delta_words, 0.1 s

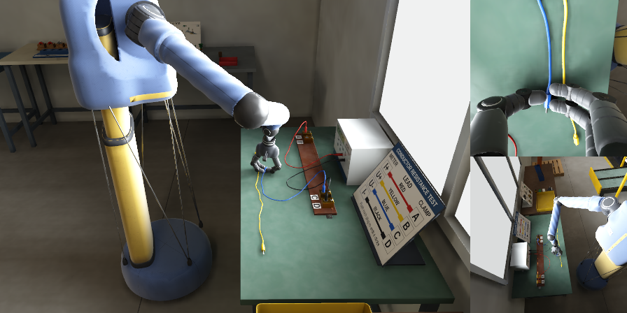R 117 1061 1606, -7 98 17, -95 -12 29, 4, tips 0 -15 159, 15 10 160, -15 12 161. Base. Camera 1066, -1 52 86, 100 3 0

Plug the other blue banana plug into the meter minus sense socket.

R right 0 close 4t500507496i500496498m500494498 B500500500
